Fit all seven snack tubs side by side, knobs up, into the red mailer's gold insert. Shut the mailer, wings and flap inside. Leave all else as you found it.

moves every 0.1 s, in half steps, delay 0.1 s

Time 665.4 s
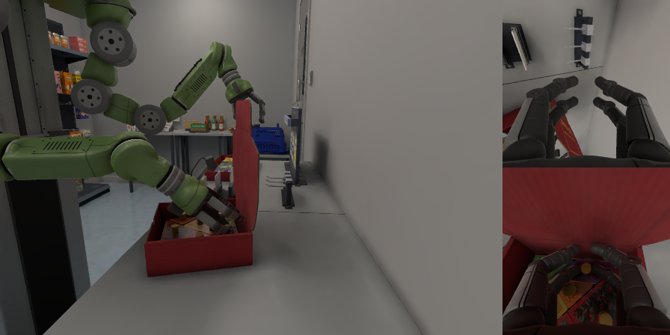C513 R488565394573564526533501405015t518484647i518514646m482516647r482483647e366517370 L502515477549585478587450499024t518520647i518480647m482480647r482520647e416512474

hold
hold
R498490500
R496470499496498501500e498500500
R493452493482486502500
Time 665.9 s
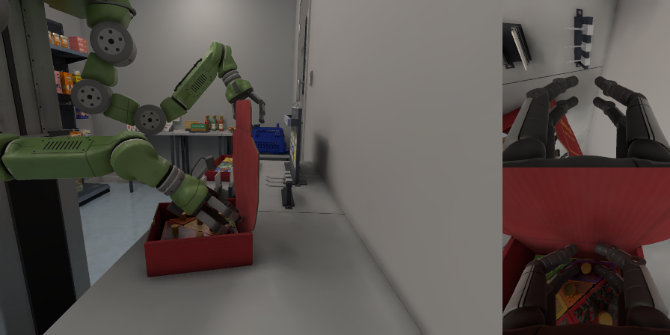C513 R488564394573564526533501405024t518480647i518520647m482520647r482480647e366517370 L502515477549585478587450499024t518520647i518480647m482480647r482520647e416512474

R485444485462468502500
R478444480447454500500
R475446476441444500500
R474450475439440502500
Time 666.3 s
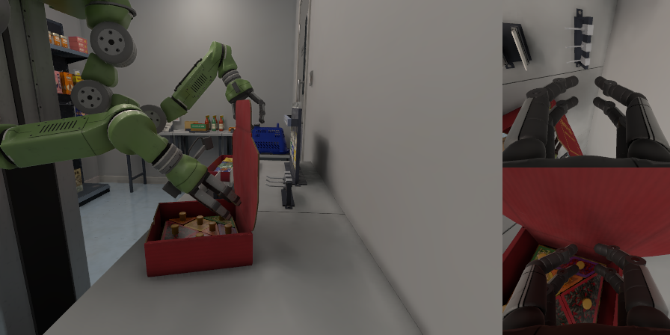C513 R486555392568569524546484413024t518480647i518520647m482520647r482480647e366514370 L502515477549585478587450499024t518520647i518480647m482480647r482520647e416513474

R474454475441438502500
R473456475443436501500
R474458473445434503500
R480462469447432502500
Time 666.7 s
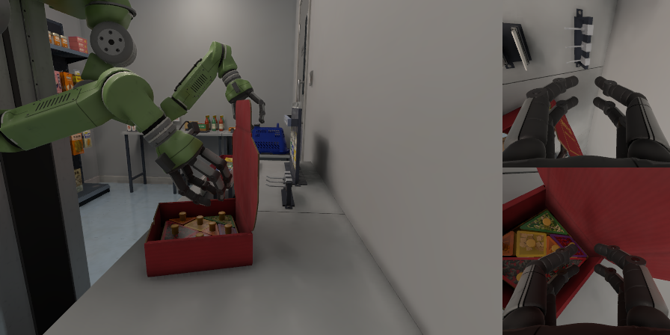C513 R480544386558579519579452461024t518480647i518520647m482520647r482480647e368511371 L502515477549585478587450499024t518520647i518480647m482480647r482520647e416513474

R487462466449430500500
R494466460453430499500
R500468457455430499500
R505472454457428498500
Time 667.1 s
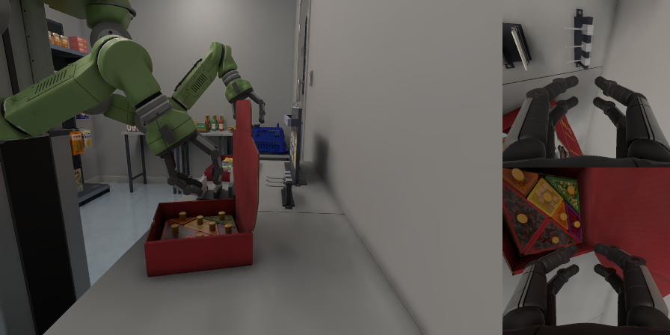C513 R477537379549586515583449521024t518480647i518520647m482520647r482480647e373509371 L502515477549585478587450499024t518520647i518480647m482480647r482520647e416513474

R513476454457426498500
R519478453459426498500
R523478453461426498500
R527480454462426495500
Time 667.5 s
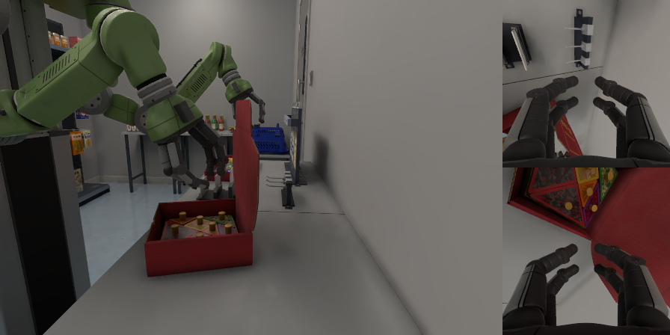C513 R479532369543590513556463574024t518480647i518520647m482520647r482480647e383508370 L502515477549585478587450499024t518520647i518480647m482480647r482520647e416513474

R532482455462424495500
R536484456462424493500
R540484455464424493500
R544486456464424493500
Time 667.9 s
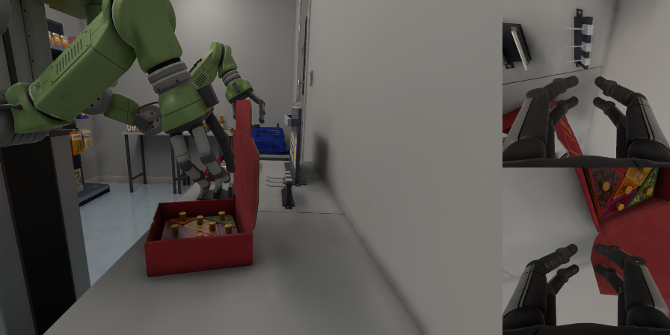C513 R485528361539591511513482598024t518480647i518520647m482520647r482480647e395506367 L502514477549585478587450499024t518520647i518480647m482480647r482520647e416513474

R549486460464424493500
R554488463466424495500
R558486462466422495500
R562486463466422493500
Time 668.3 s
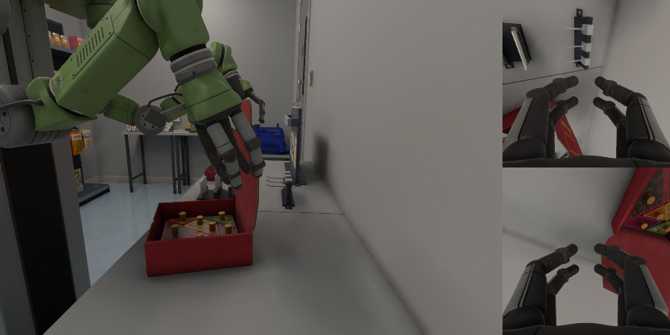C513 R497526351537592509452510587024t518480647i518520647m482520647r482480647e408505363 L502514477549585478587450499024t518520647i518480647m482480647r482520647e416513474

R564484463466424493500
R566484464466426493500
R567484466468428494500
R560486472473438495500
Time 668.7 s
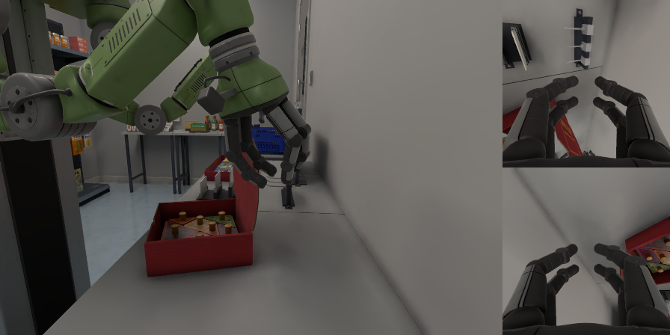C513 R510523343536593507415529544024t518480647i518520647m482520647r482480647e423501357 L502515477549585478587450499024t518520647i518480647m482480647r482520647e416513474

R547488478479454496500
R528492486487472496500
R509496496493488497500
Re521534494
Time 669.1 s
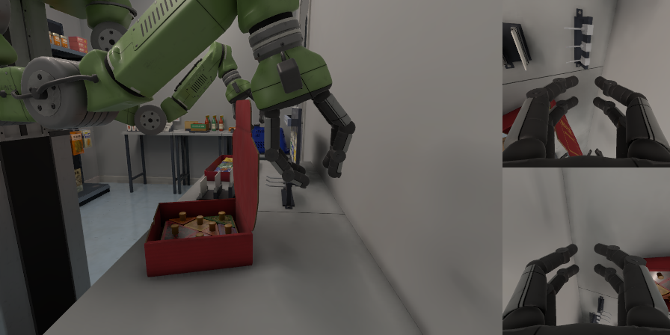C513 R520521338535594506406534509024t518480647i518520647m482520647r482480647e433497354 L502515477549585478587450499024t518520647i518480647m482480647r482520647e416513474

hold
R498498500
B499497502
B494490508
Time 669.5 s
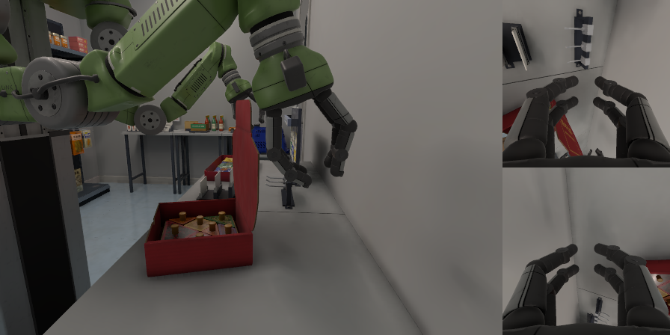C513 R521520338535593505406535505024t518480647i518520647m482520647r482480647e433497354 L502514477549585478587450499024t518520647i518480647m482480647r482520647e416513474

B488479516
B481468525
B476458533
B472450539
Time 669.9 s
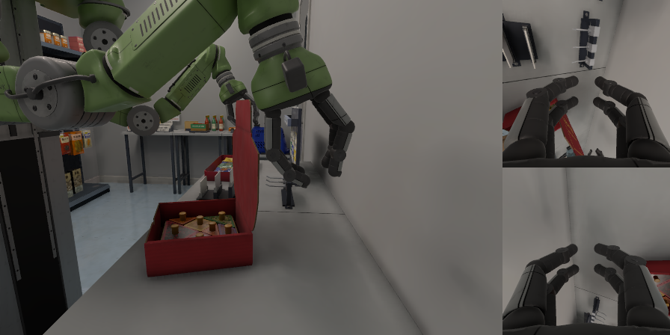C513 R520521338535594506406535501024t518480647i518520647m482520647r482480647e430497350 L495515477549585480587450503024t518520647i518480647m482480647r482520647e408513469

B470445542
B469442545
B469442545
B470444544
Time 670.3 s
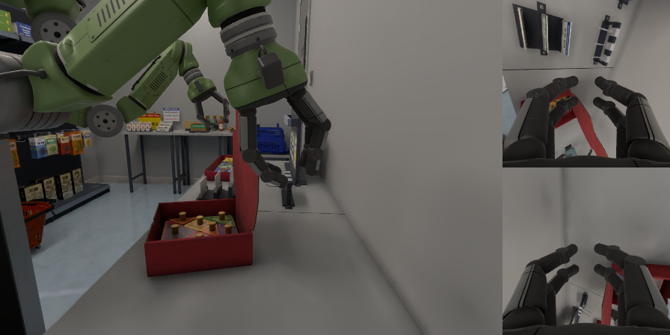C513 R512520336534593511407535490024t518480647i518520647m482520647r482480647e423497338 L470514471552585487586450513024t518520647i518480647m482480647r482520647e386513454

B472449540
B476455536
B480464529
B485474521
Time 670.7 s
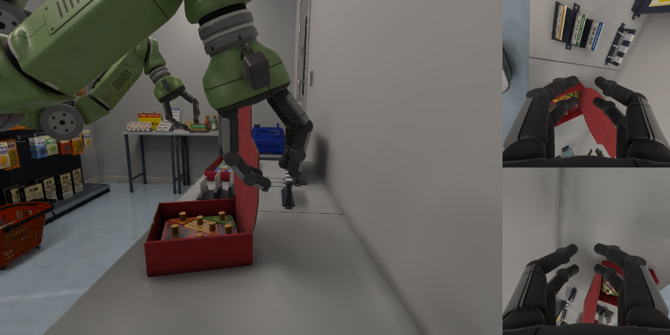C513 R506520334533593515409535479024t518480647i518520647m482520647r482480647e417497326 L448514463553585493583450523024t518520647i518480647m482480647r482520647e367513437

B491485512
hold
hold
hold
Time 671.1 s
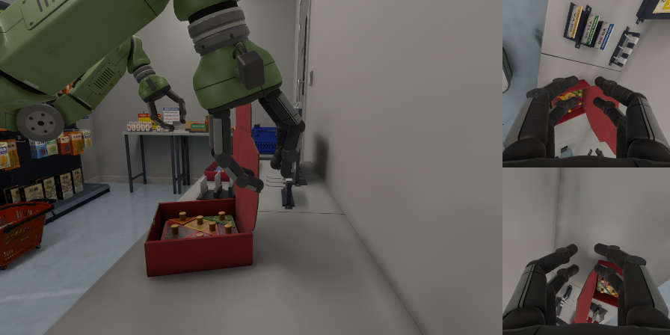C513 R504520334532593517410535475024t518480647i518520647m482520647r482480647e416497322 L441514459553585495582450527024t518520647i518480647m482480647r482520647e361513430

hold
hold
hold
hold
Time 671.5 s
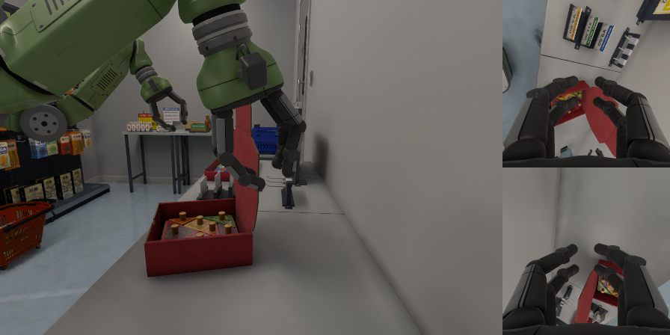C513 R504520335532593516410535475024t518480647i518520647m482520647r482480647e416497322 L442515461553585495582450527024t518520647i518480647m482480647r482520647e361513430

hold
hold
hold
R503502510503500494500t500499500i500501500r500499500 L509488489t500501500i500499500m500499500r500502500
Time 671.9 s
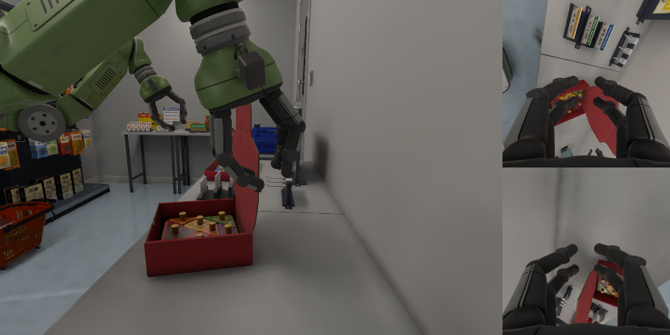C513 R504520334532593516410535475024t518480647i518520647m482520647r482480647e416497322 L441515460553585495582450527024t518520647i518480647m482480647r482520647e361513430

R508506519505500489500t500494500i500506500m500506500r500494500 L521476475t500507500i500493500m500494500r500507500
R510510530510500481500t500488500i500512500m500512500r500488500 L540462459t500511500i500489500m500490500r500511500
R516512536513500475500 L551454446
R519516541514500472500 L560446439m500494500
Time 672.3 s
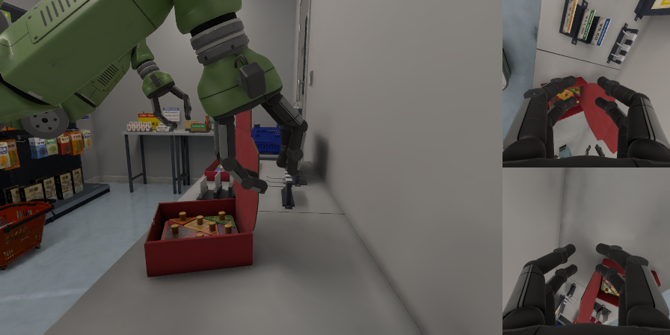C513 R506522338539590520413543477034t518475647i518525647m482525647r482475647e414501323 L446510456553585495583450527035t518526647i518475647m482475647r482525647e365510430

R520516545514502472500 L562444437500500498500
R523520553513502473500 L560446439503500492500
R527520560511500479500 L556450441508500485500
R524516549508500487500 L549458446515498478500
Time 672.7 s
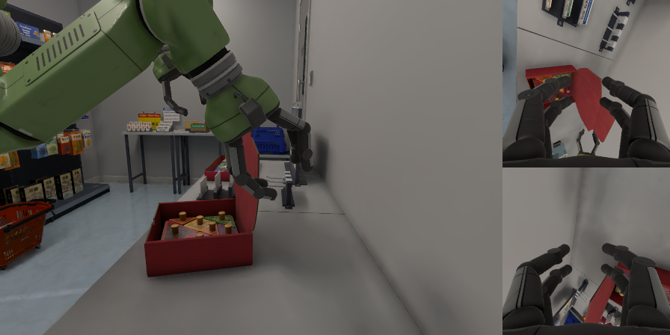C513 R511525347553580527421558482048t518468647i518532647m482532647r482468647e408511325 L458501445553585496582450526046t518531647i518469647m482469647r482531647e375502429

R518510537 L545462449521498476500
R508506519 L552464444524498487500
R501500506500500498500 L565462436522498499500
L574466429514498502500
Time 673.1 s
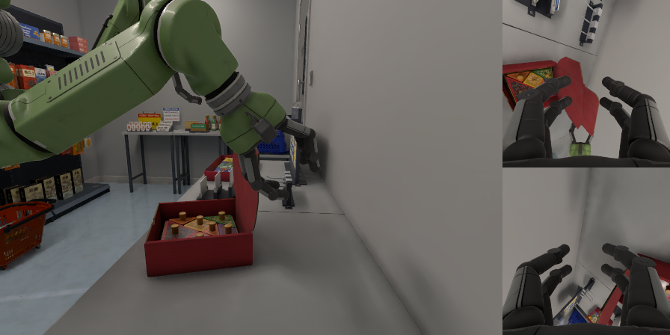C513 R516528357559575530426565485048t518468647i518532647m482532647r482468647e409512328 L471491432564577508574436519046t518531647i518469647m482469647r482531647e384504422

L576472429
L575484431
L575494433
L573502435
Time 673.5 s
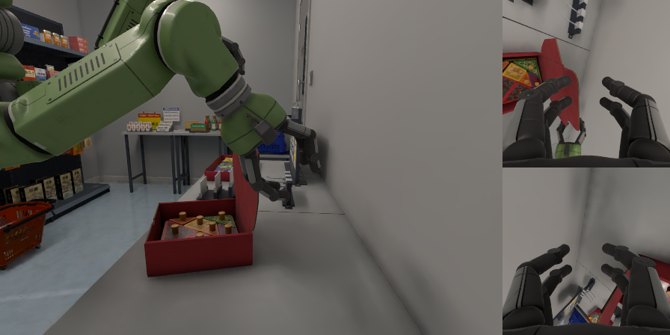C513 R516528356560574530426566485048t518468647i518532647m482532647r482468647e408513328 L487486418563577513575436516046t518531647i518469647m482469647r482531647e397495413

L568506440
L552510454
L534514472
L514510488
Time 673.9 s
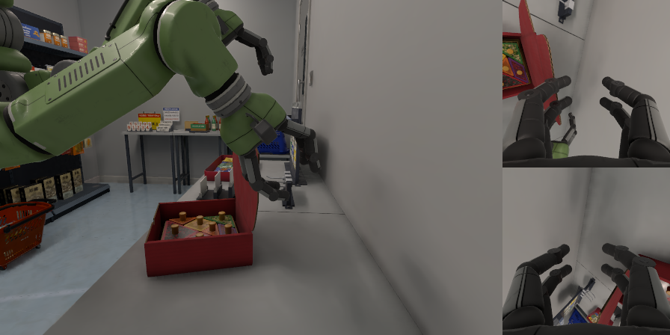C513 R516528356560574530426566485048t518468647i518532647m482532647r482468647e408513328 L502487405563577513575436516046t518531647i518469647m482469647r482531647e405490407

L502504498
hold
hold
hold
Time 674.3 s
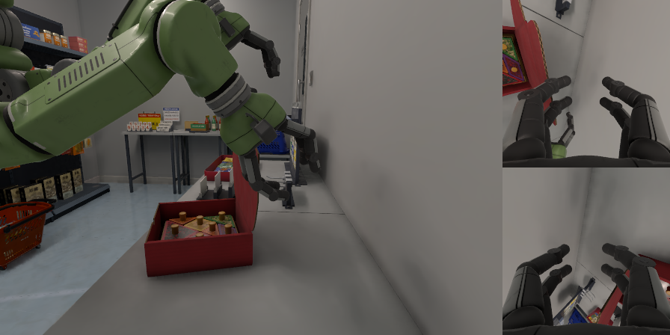C513 R516528356560574530426566485048t518468647i518532647m482532647r482468647e408513327 L504488403563576513575436516046t518531647i518469647m482469647r482531647e406490406

hold
L498500504
R498498502
hold
hold
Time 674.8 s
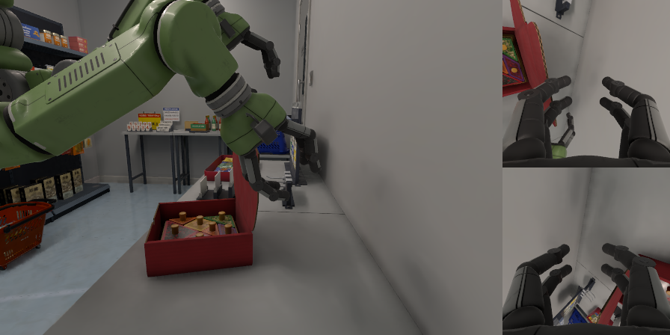C513 R516528356560574530426566485048t518468647i518532647m482532647r482468647e408513327 L504488404563576513575436516046t518531647i518469647m482469647r482531647e406490406

hold
L490500501
L486504500
L486510500
L488514500
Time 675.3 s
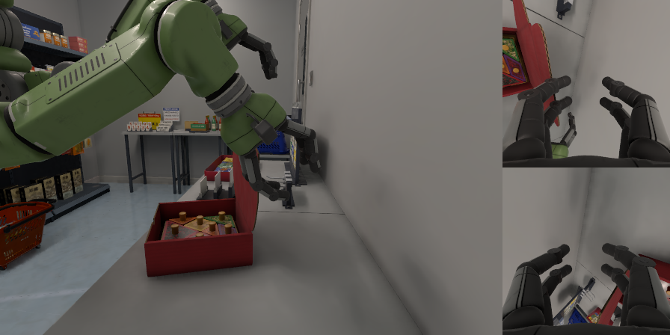C513 R516528356560574530426566485048t518468647i518532647m482532647r482468647e408513328 L503489404563576513575435516046t518531647i518469647m482469647r482531647e405491406

L484510498
L480506495
L476502495500500498500
L474502495501500496500
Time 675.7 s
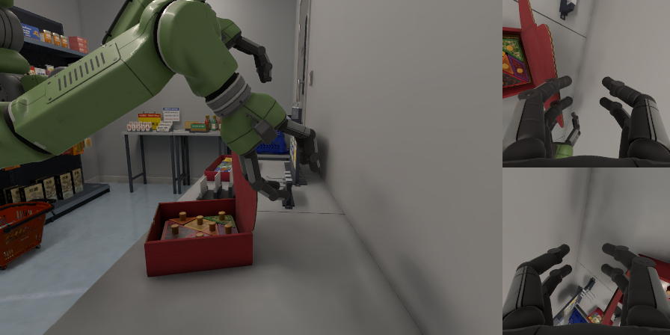C513 R516528357560574530426566485048t518468647i518532647m482532647r482468647e408513328 L499491403563576513575435516045t518531647i518471647m482471647r482531647e403494406

L474504495i500498500m500498500
L474504495500498498500
L469506494502498496500i500497500m500497500
Re502496500 L463508491503500494500e476534495
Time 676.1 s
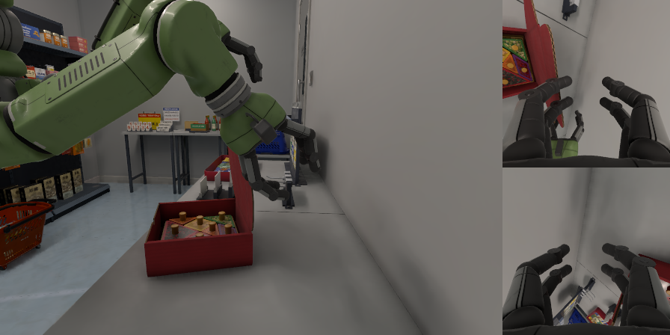C513 R516528357560574530426566485048t518468647i518532647m482532647r482468647e408513328 L494491402565575514573433516044t518531647i518471646m482471646r482531647e399497406

L457510490501500492500i500496501m500496501
L455512490501500492500
L455516490501500490500i500495501m500495501
L457522490503500490500i500495501m500495501
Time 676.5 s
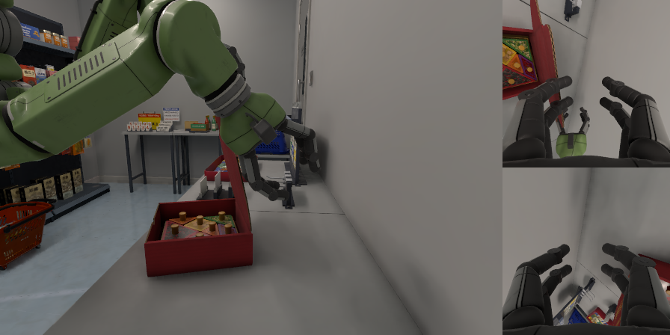C513 R516528356560574530426566485048t518468647i518532647m482532647r482468647e408512328 L485492400569570515569429515044t518531647i518471646m482471646r482531647e393504405

L463532491i500494501
L472542494501500496500m500494501
L486554498i500492501
L500564500i500490502m500490502
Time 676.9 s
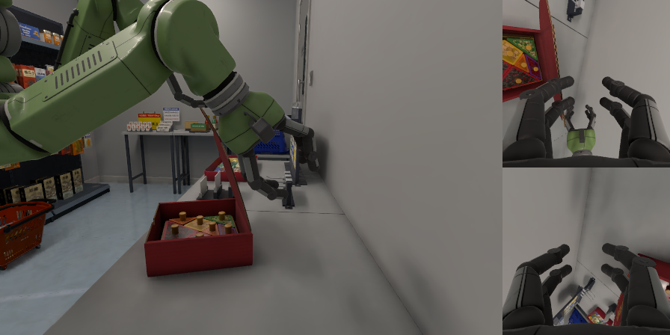C513 R515527356560574530426566485048t518468647i518532647m482532647r482468647e408512328 L477496398573567515565426514041t518531647i518474645m482474646r482531647e384511405

L512562502i500489502m500490502
L516550504502500496500m500493501
L518544504
L519540507501500494500m500497500
